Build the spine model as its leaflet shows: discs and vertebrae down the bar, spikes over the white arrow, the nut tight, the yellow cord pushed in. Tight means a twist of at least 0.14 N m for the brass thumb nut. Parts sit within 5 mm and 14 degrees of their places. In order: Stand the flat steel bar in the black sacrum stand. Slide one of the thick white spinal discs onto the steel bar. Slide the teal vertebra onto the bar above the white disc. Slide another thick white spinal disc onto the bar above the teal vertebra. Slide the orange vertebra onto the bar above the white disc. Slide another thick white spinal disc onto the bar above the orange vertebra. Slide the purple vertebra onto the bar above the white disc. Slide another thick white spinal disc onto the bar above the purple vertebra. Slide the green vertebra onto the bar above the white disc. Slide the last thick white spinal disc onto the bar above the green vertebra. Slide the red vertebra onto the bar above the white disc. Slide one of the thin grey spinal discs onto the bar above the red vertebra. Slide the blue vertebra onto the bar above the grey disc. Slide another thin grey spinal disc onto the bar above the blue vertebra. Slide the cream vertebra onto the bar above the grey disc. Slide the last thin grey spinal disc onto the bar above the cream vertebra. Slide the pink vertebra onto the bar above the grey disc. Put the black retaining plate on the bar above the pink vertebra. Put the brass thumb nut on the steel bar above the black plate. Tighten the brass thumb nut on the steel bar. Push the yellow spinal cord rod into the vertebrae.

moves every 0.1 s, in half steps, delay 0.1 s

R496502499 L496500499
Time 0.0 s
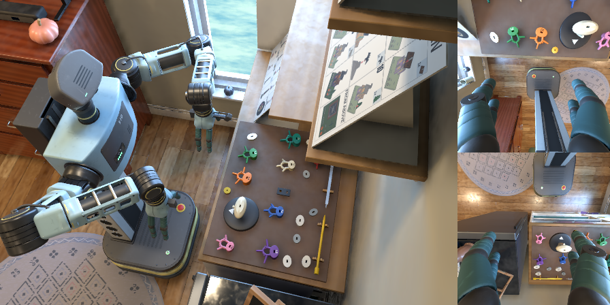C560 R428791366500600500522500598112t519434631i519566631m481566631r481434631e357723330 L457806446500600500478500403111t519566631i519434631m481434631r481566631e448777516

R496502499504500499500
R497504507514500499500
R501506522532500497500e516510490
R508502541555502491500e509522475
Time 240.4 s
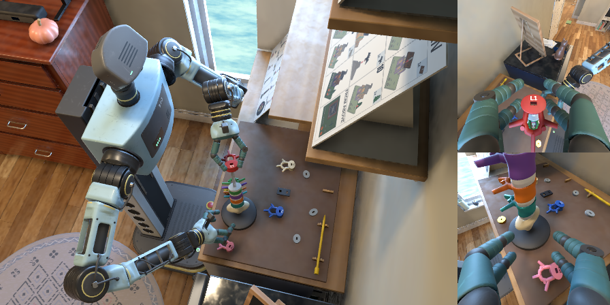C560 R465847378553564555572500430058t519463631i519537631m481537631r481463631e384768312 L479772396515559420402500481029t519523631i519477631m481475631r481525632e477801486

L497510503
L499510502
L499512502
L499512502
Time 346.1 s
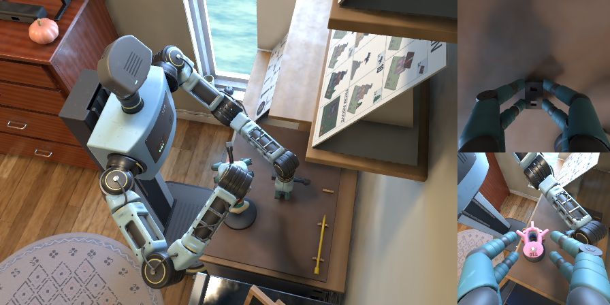C560 R479781394491581558599500514050t518466631i519533631m481533631r481467631e431773320 L522867416500600500474500403022t519520630i519481631m481481631r481519631e472813474

R507544422504506499500e441514470 L444438525500514500500e494526547
R499598442506510500500e426528470 L418446536500524500500
R493634458506512500500 L398452545501530502500
R491646465506512500500 L393456549501532502500
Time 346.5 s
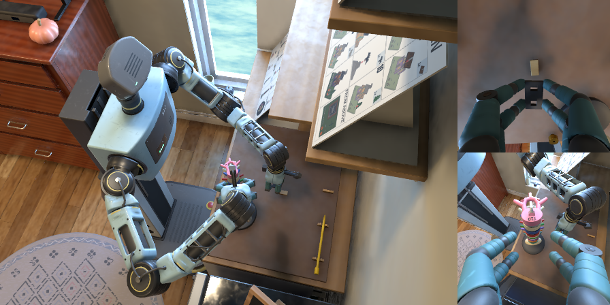C560 R480794381495578562600500509051t518466631i519533631m481533631r481467631e419777315 L510857421502600499463500407022t519520630i519481631m481481631r481519631e469819485

R491648465508512500500 L396458546501530502500e489514567
R493648465508514500500 L406464543503528503500e510494570
R493648465508514500500 L424472534503522503500e521480558
R493648465506514498500 L447480526503516503500e521480542
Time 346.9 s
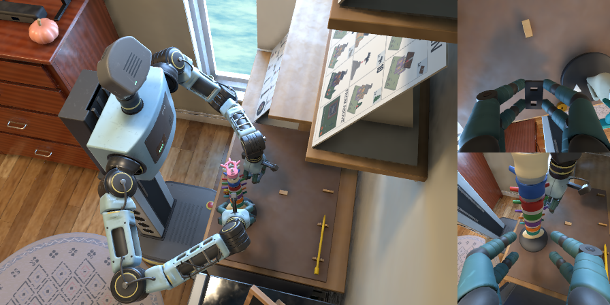C560 R479821375499574567600500501051t518466631i519533631m481534631r481467631e407782313 L493850428502600499447500415022t519520630i519481631m481481631r481519631e468820497

R491642467506514498500 L469488516e514486523
R492628471506512498500 L486494508501504504500
R492602477504510501500
R494572485
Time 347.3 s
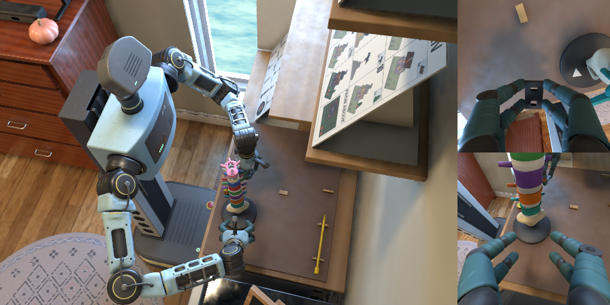C560 R478844369504571570600500494051t518466631i519533631m481534631r481467631e403787314 L489848430501600500444500417022t519520630i519481631m481481631r481519631e470818500

R496540493500504500500
hold
hold
hold
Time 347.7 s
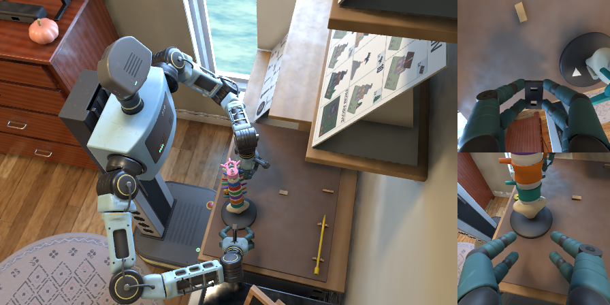C560 R478849368505571570600500492051t518466631i519533631m481534631r481467631e403789314 L489848430500600500444500417022t519520630i519481631m481481631r481519631e470818500

hold
hold
hold
R501496502
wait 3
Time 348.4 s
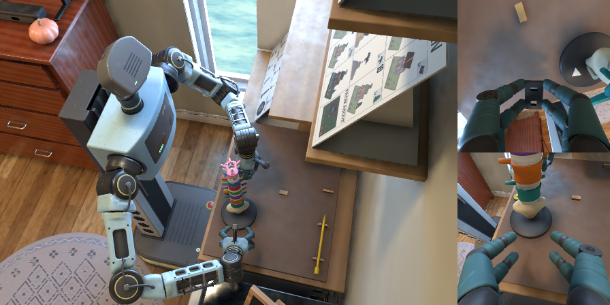C560 R478849368505571570600500492051t518466631i519533631m481534631r481467631e403788314 L489848430500600500444500417022t519520630i519481631m481481631r481519631e470818500

hold
R499492502e502490499 L499492502e500492500
R499480502e502478499 L499480502e500480500
R499464502e502464499 L499464502e500464500
R497450503e500454500 L499450502e502454499
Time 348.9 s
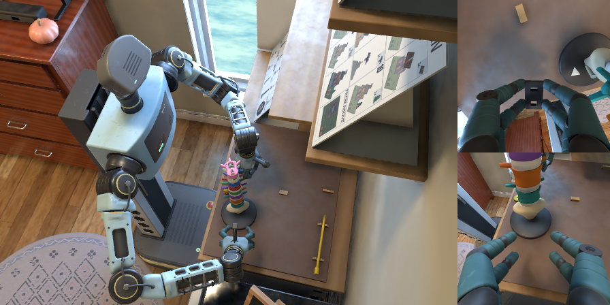C560 R478846368505571570600500492051t518466631i519533631m481534631r481467631e403785314 L489845430500600500444500417022t519520630i519481631m481481631r481519631e470815500

R499436502e499446498 L499436502e503448497
R499438502e500448500 L499438502e503448497
R499444502e502450499 L499444502e501448498
R499450502e502452501 L499450502e500450500
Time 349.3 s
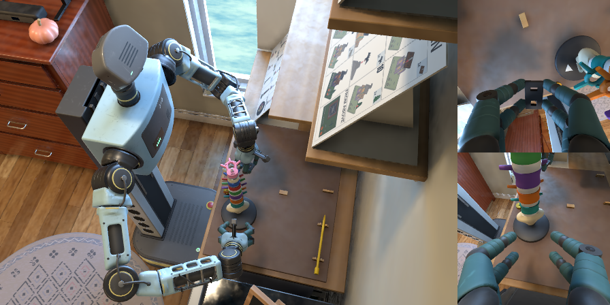C560 R478836368505571570600500492051t518466631i519533631m481534631r481467631e403776314 L489835430500600500444500417022t519520630i519481631m481481631r481519631e470806499

R499450502e502452501 L499452502e500450500
R499450502e502452501 L499452502e500450500
R499448502e502450499 L499448502e502448499
R499450502e502452501 L499450502e500450500
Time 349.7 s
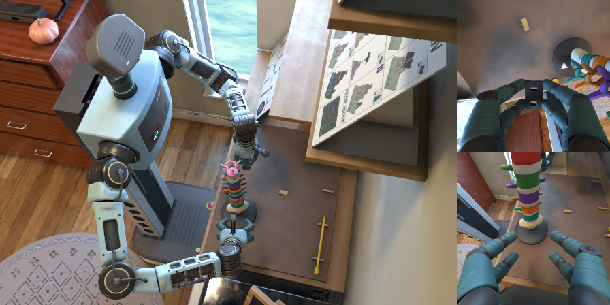C560 R478827368505571570600500492051t518466631i519533631m481534631r481467631e403767314 L489826430500600500444500417022t519520630i519481631m481481631r481519631e470797499

R499448502e502452501 L499448502e500450500
R499450502e502452501 L499450502e500450500
R499452502e502452501 L499452502e500450500
R499460502e502456501 L499460502e499452502
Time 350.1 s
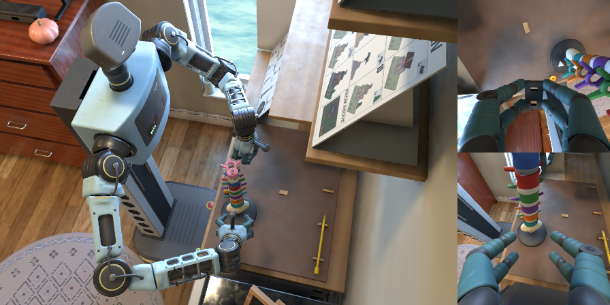C560 R478818368505571570600500492051t518466631i519533631m481534631r481467631e403758314 L489817430500600500444500417022t519520630i519481631m481481631r481519631e470788499

R499472502e503468503 L499474502e499462502
hold
hold
hold
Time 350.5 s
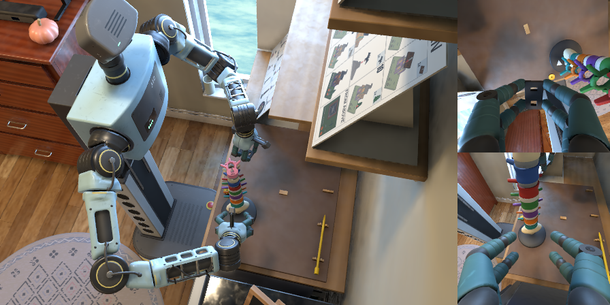C560 R478815368505571570600500492051t518466631i519533631m481534631r481467631e403754314 L489814430500600500444500417022t519520630i519481631m481481631r481519631e470783500

L496476501500506500500e516488500
L494450500500512500500e532472498
L488416495500520500500e556444494
L482390488500526500500e576416489
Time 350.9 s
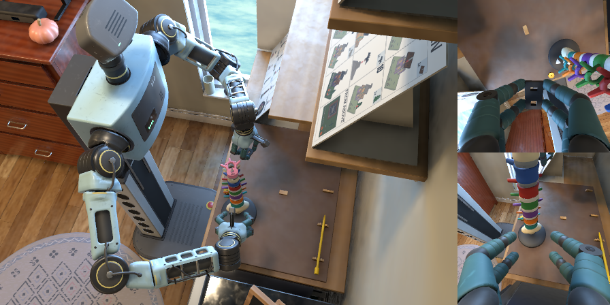C560 R478815368505571570600500492051t518466631i519533631m481534631r481467631e403754314 L489807429500600500439500421022t519520630i519481631m481481631r481519631e475779500

L479372483500534500500e584392482
L476366477501542502500e577380472
L470366473501546502500e565378463
L466368465501546502500e551376451
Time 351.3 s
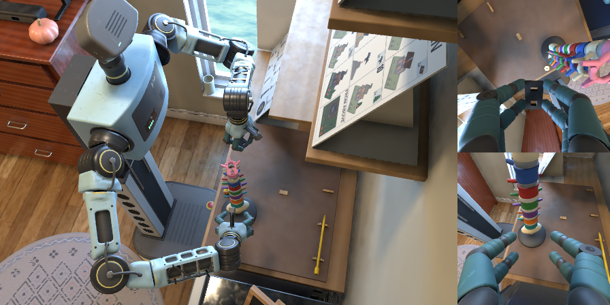C560 R478815368505571570600500492051t518466631i519533631m481534631r481467631e403753314 L485784425501600500422501437022t519520630i519481631m481481631r481519631e488759495

L465382451501550502500e539374442
L463406437501554502500e525376438
L468460424501552502500e511398437
L475512420499546502500e500426446
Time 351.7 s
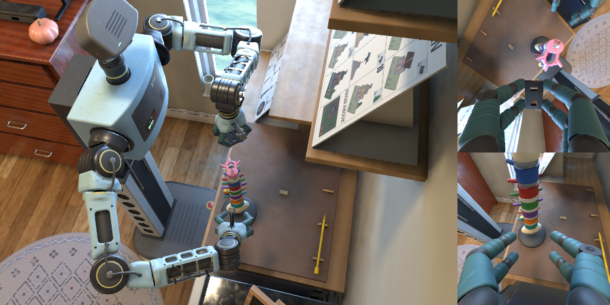C560 R478815368505571570600500492051t518466631i519533631m481534631r481467631e403754314 L479768414501600501407501464022t519520630i519481631m481481631r481519631e493738484

L487540433499534502500e497448457
L492540454496522501500e497466472
L496524476496512501500e498484486
L498510492e498492494
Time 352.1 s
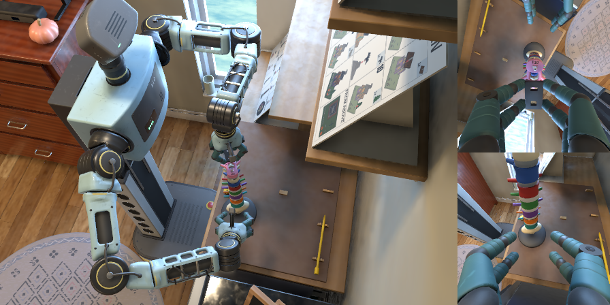C560 R478815368505571570600500492051t518466631i519533631m481534631r481467631e403754314 L477774404500600501402500480022t519520630i519481631m481481631r481519631e493731478

hold
hold
hold
L500504492
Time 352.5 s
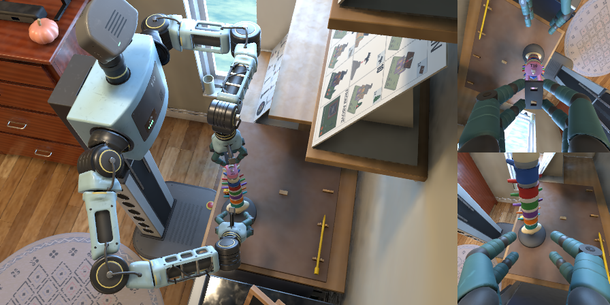C560 R478815368505571570600500492051t518466631i519533631m481534631r481467631e403753314 L477775404500600500402500481022t519520630i519481631m481481631r481519631e493731478

L502508483
L503512479
L503510481
L501506487
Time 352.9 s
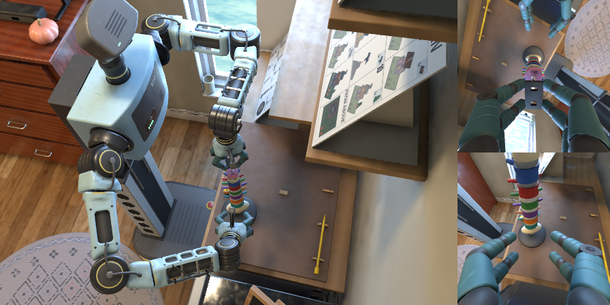C560 R478815368505571570600500492051t518466631i519533631m481534631r481467631e403753314 L478776400499600500402499481022t519520630i519481631m481481631r481519631e492731475

hold
hold
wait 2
L499500504
L499502504
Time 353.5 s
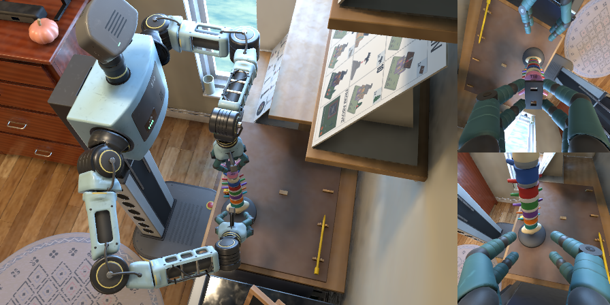C560 R478815368505571570600500492051t518466631i519533631m481534631r481467631e403753314 L478777399499600500402499481022t519520630i519481631m481481631r481519631e492732474

L499504504
L499506504
L499508502
L499510502
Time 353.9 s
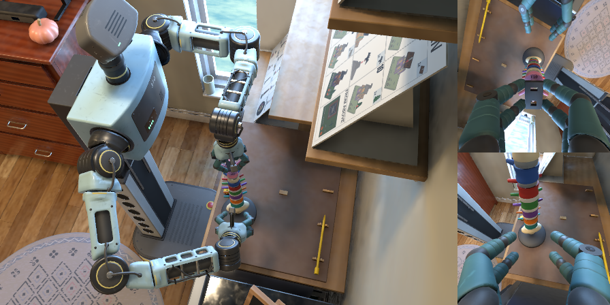C560 R478815368505571570600500492051t518466631i519533631m481534631r481467631e403753314 L478778400499600500402499481022t519520630i519481631m481481631r481519631e492732475

L499510502
L499510502
L497512505
L497512505
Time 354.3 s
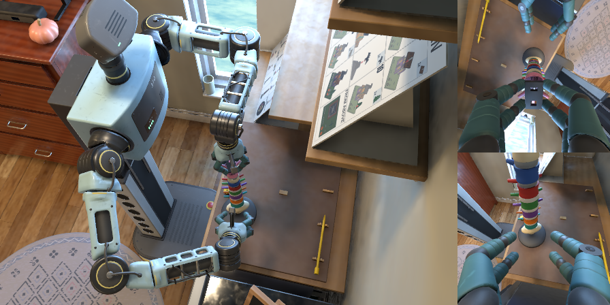C560 R478815368505571570600500492051t518466631i519533631m481534631r481467631e403753314 L478780399499600500402499481022t519520630i519481631m481481631r481519631e492733475

L497512503
L499510502
L499510502
L499510502
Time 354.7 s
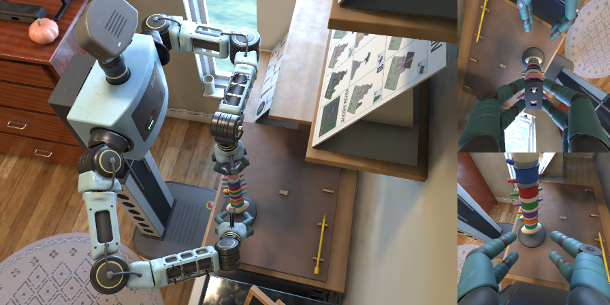C560 R478815368505571570600500492051t518466631i519533631m481534631r481467631e403753314 L478782400499600500402499481022t519520630i519481631m481481631r481519631e492734475

hold
L499504502
hold
hold
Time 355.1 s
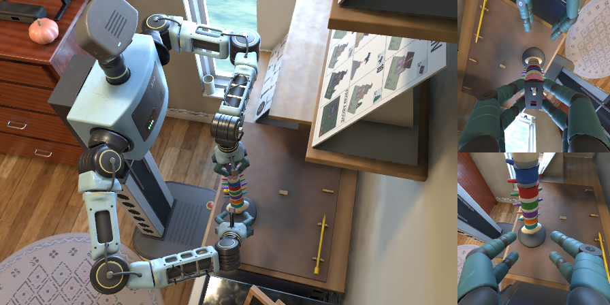C560 R478815368505571570600500492051t518466631i519533631m481534631r481467631e403753314 L478783400500600500402499481022t519520630i519481631m481481631r481519631e492735475

Lt500492497i500514495m500515494r500486494
Lt500497499i500505498m500505498r500495498
Lt500501500i500499500m500499500r500501500
Lt500503500i500497500m500497500r500503500
Lt500504500i500497500m500496500r500503500
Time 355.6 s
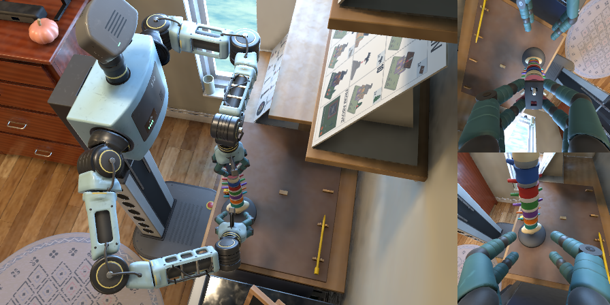C560 R478815368505571570600500492051t518466631i519533631m481534631r481467631e403753314 L478783400500600500402499481025t519521630i519480631m481480631r481521631e492735475

hold
Lt500501500m500498500
Li500499500
L497496503r500502500
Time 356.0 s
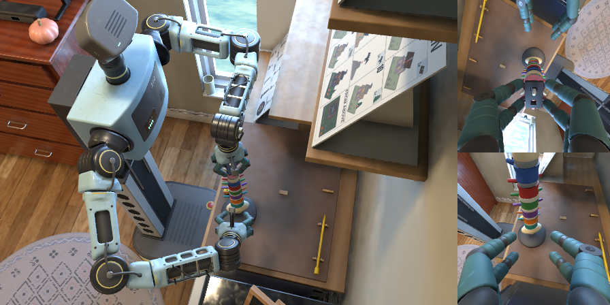C560 R478815368505571570600500492051t518466631i519533631m481534631r481467631e403753314 L478783400500600500402499481030t519524630i519477631m481477631r481523631e492735475

L497476503
L498450507500502500500i500499500m500498500
L494418524501514498500i500498500
L489396546501528496500t500501500e505436528
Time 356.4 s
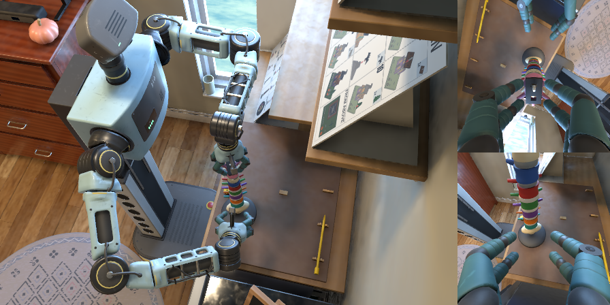C560 R478815368505571570600500492051t518466631i519533631m481534631r481467631e403753314 L478778400500600500402500482031t519524630i519477631m481476631r481525631e492732475

L485392570502544493500e505416550
L483410587502556493500e503414574
L485470593500564494500e505462583
L488538588499566496500e507510591
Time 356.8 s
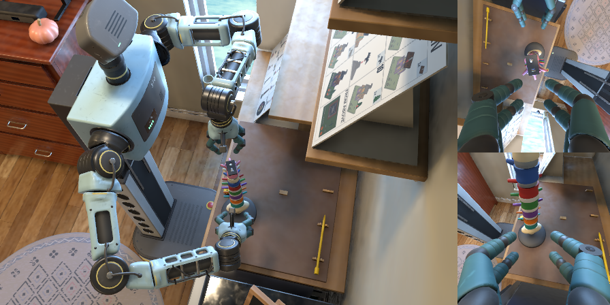C560 R478815368505571570600500492051t518466631i519533631m481534631r481467631e403753314 L476761412504600499401504509033t519525630i519475631m481475631r481525631e493719487

L493596576496564499500
L496626565496558501500
Re501502502 L496638557494552502500e497588575
L496642555494548502500
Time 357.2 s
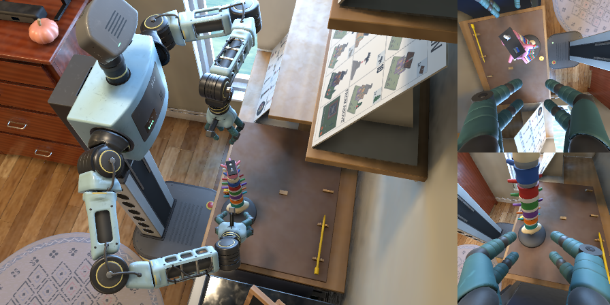C560 R478815368505571570600500492051t518466631i519533631m481534631r481467631e403754314 L475778424504600495411506546033t519525630i519475631m481475631r481525631e494730502

L493642553494546500500
L495644553494546500500
L494644549494546500500
L493644545494550500500
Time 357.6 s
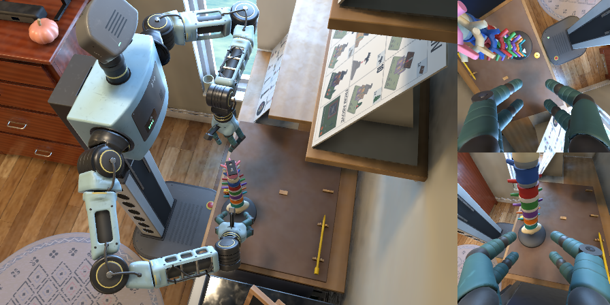C560 R478815368505571570600500492051t518466631i519533631m481534631r481467631e403754314 L475804433502599490428508569033t519525630i519475631m481475631r481525631e490744514

L490644534493552498500e477548531
L485644522493554496500e482548509
L476644502493550489500e489556480
L466640482495546483500e492566453
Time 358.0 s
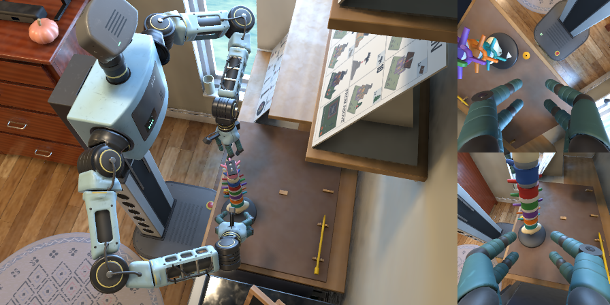C560 R478815368505571570600500492051t518466631i519533631m481534631r481467631e403754314 L473830438499599486454512588034t519525630i519475631m481475631r481525631e486753517

L458626459494542477500
L456606443494538477500
L461578444494530479500
L472552456496522485500
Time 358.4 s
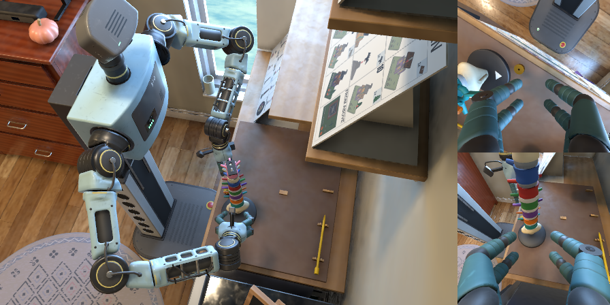C560 R478815368505571570600500492051t518466631i519533631m481534631r481467631e403754314 L466852431507598483480518596034t519525630i519475631m481475631r481525631e484766504

L485526475497512490500
L493510489
hold
hold
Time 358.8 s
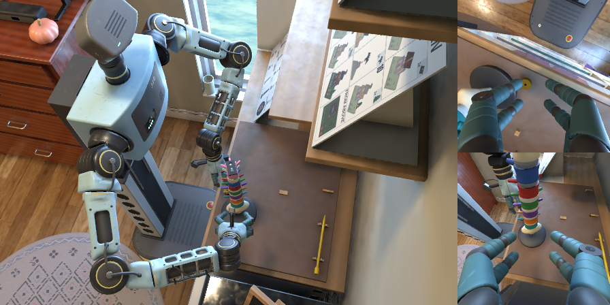C560 R478815368505571570600500492051t518466631i519533631m481534631r481467631e403754314 L463857427511598481488520597034t519525630i519475631m481475631r481525631e483768500

hold
L504508493t500496500i500505500m500504500r500496500
L509518485
L515532478
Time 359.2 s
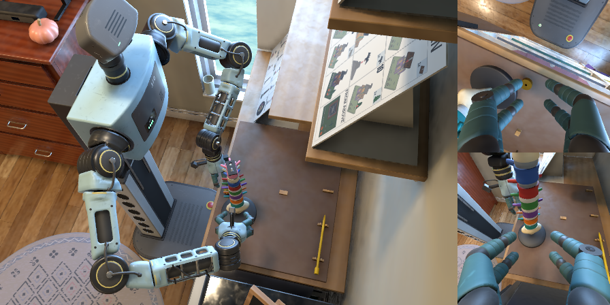C560 R478815368505571570600500492051t518466631i519533631m481534631r481467631e403754314 L464858426511598481488520597030t519523630i519477631m481476631r481523631e482769498

L517542471i500501500m500501500r500499500
L516542475t500497500i500505499m500505499r500495499
L509538485i500501500m500502500r500498500
L504528499503500503500t500497499i500507498m500506498r500494498e497504480
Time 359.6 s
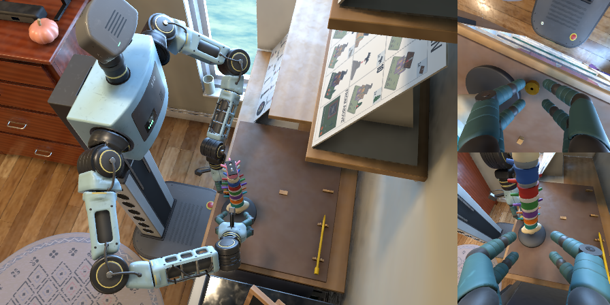C560 R478815368505571570600500492051t518466631i519533631m481534631r481467631e403754314 L467865421511598481488520597023t519520630i519481631m481480630r481520630e480773493

L501518510510500506500t500500501i500500501m500500501r500500501
L500510516515500509500t500497499i500506498m500505499r500495499
L499506521520500511500t500502501i500498501m500498501r500502501
L498504523520500511500t500501501i500498501m500499501
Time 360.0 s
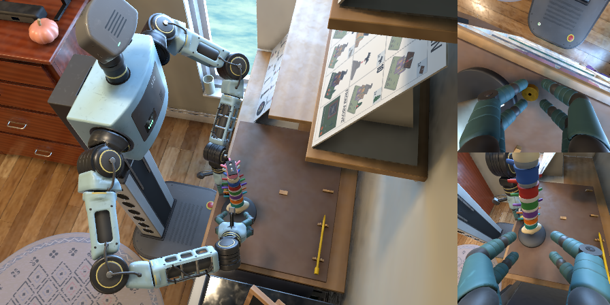C560 R478815368505571570600500492051t518466631i519533631m481534631r481467631e403754314 L467869422507599487487513598017t519518630i519484630m481483630r481517630e481772490

L496502526520500511500t500502501i500496501m500498501
L497502521515500509500i500497501
L498502517510500506500
L499502511507500502500
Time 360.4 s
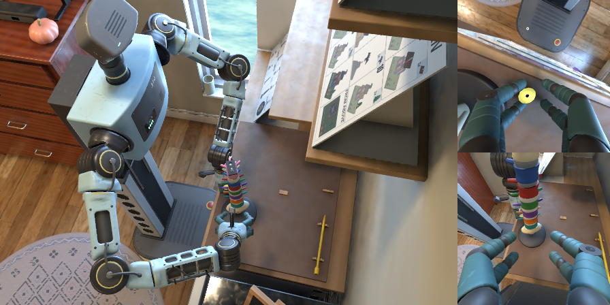C560 R478815368505571570600500492051t518466631i519533631m481534631r481467631e403754314 L467869426501600498487502599023t519519631i519480631m481480631r481519631e481771489

L498500507
hold
hold
Li500501500
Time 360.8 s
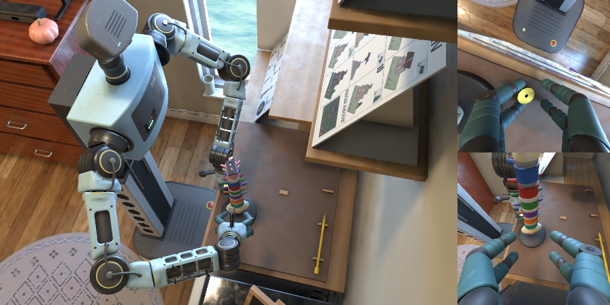C560 R478815368505571570600500492051t518466631i519533631m481534631r481467631e403754314 L467869427500600500487500599024t519519631i519479632m481480631r481519631e481771489

Lm500502500
L499502502i500502499
L498502501
L498504499i500503499m500502500
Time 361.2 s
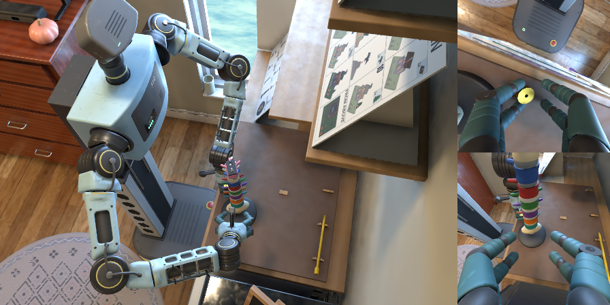C560 R478815368505571570600500492051t518466631i519533631m481534631r481467631e403754314 L467869427500600500487500599024t519519631i519479631m481480631r481519631e481771488

L499506496
L498506494m500502500
L498504494i500502500
L498502492
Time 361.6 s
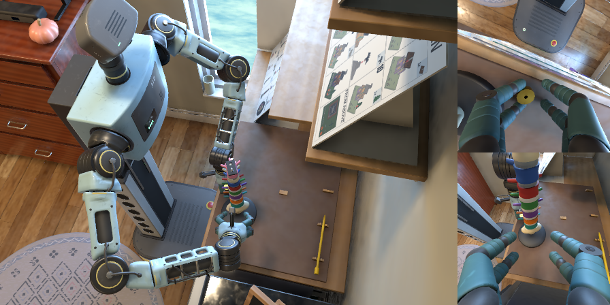C560 R478815368505571570600500492051t518466631i519533631m481534631r481467631e403754314 L467870426500600500487500599022t519520631i519481631m481481631r481519631e481772487

L500502492t500499500
L500502492
L500502494498500501500t500497499m500499500
Lt500496499m500498500
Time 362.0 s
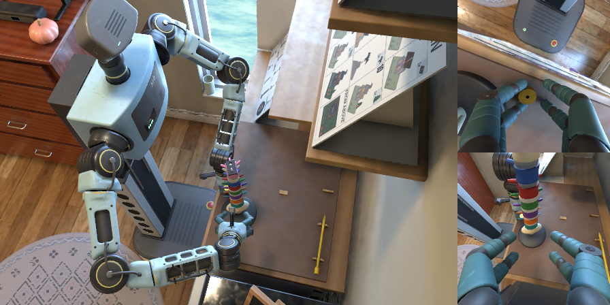C560 R478815368505571570600500492051t518466631i519533631m481534631r481467631e403754314 L467870425500600501487499599023t519522632i519482631m481483631r481519631e480772486

hold
Lt500497500i500499501m500497501
Li500498501m500496501
hold
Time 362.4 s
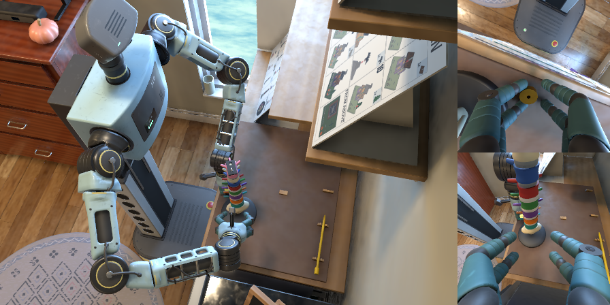C560 R478815368505571570600500492051t518466631i519533631m481534631r481467631e403754314 L467870424500600500487500599019t519519631i519483631m481483631r481519631e480772486

Li500497501m500496501
L498500499
L499498496t500499500
L498498494498500499500i500496501m500497501
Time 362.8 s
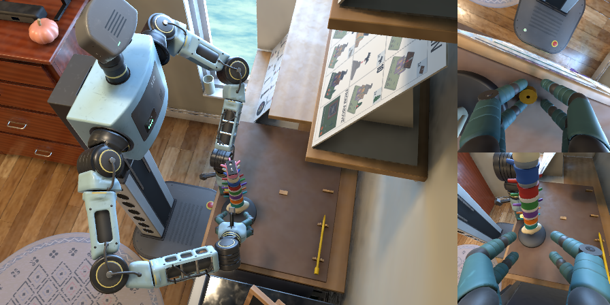C560 R478815368505571570600500492051t518466631i519533631m481534631r481467631e403754314 L467870424500600500487500599018t519517631i519483631m481481631r481519631e480772486

L498496492495500497500t500501500i500496500
L498496494t500502500m500499500
L499496496i500500499m500501500
Li500502500
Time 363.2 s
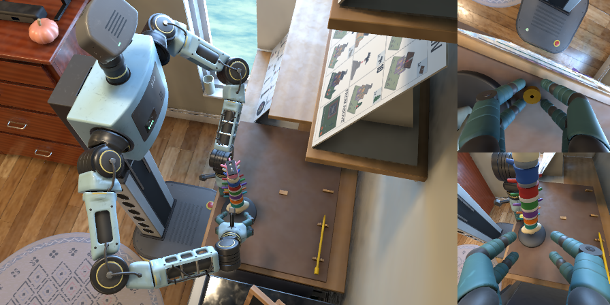C560 R478815368505571570600500492051t518466631i519533631m481534631r481467631e403754314 L467870423501600498487502599023t519518631i519479631m481479632r481519631e480772486

Li500502500
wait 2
Rt500511500i500488500m500488500r500512500 Lt500495500i500505500m500506500r500496501
hold
Rt500512500i500488500m500488500r500512500 Lt500495500i500505500m500507499r500496500
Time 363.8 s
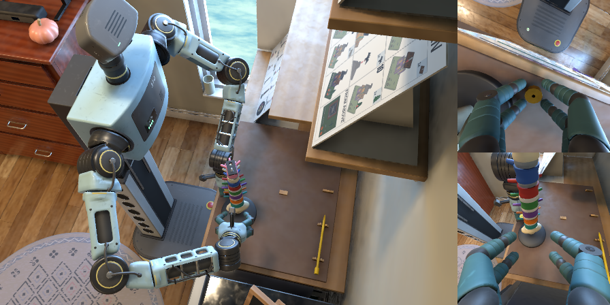C560 R478815368505571570600500492042t518471631i519529631m481529631r481471631e403754314 L467869422501600498487502599018t519517631i519482631m481482632r481518631e480772486

Rt500501500i500497500m500498500r500503500 Lt500495500i500505500m500507499r500495500
Rt500506498i500490497m500490497r500510497 Lt500495500i500505500m500506500r500494500
Rt500501500i500498500m500498500r500503500 Lt500495500i500505500m500505500
Rt500507498i500490497m500490497r500511497 Lt500495500i500505500m500505500r500495500
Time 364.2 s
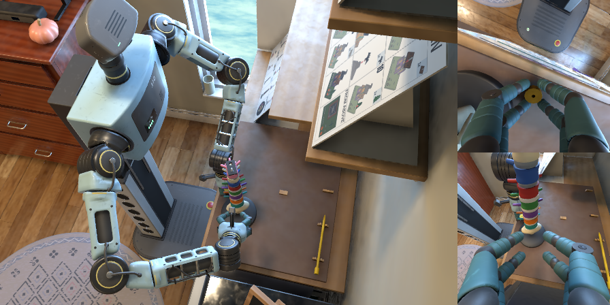C560 R478815368505571570600500492024t518479630i519519630m481520630r481481630e403754314 L467869422501600498487502599006t519511631i519488631m481490631r481512631e480772486

Rt500501501i500500501m500500501r500500501 Lt500495500i500505500m500506500r500494500
Rt500502500i500496499m500496499r500504499 Lt500495500i500505500r500494500
Rt500506498i500489496m500489496r500511496 Lt500497499i500505498m500505498r500495498
Rt500501500i500499500m500499500r500502500 Lt500491495i500514493m500514493r500486493
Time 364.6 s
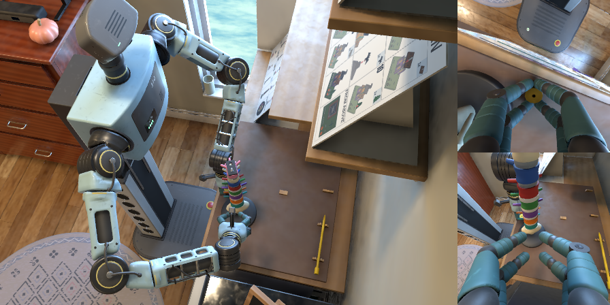C560 R478815368505571570600500492017t518482630i519515630m481516629r481485630e403754314 L467869422501600498487502599000t519507632i519492632m481493632r481508632e480772486

Rt500505499i500492498m500492498r500508498 Lt500485492i500522488m500522487r500478488
Rt500497502i500508503m500508503r500491503 Lt500486493i500520489m500521489r500480489
Lt499492496i500513493m500513493r500487493
R493506506501506498500 L495494505i500514493
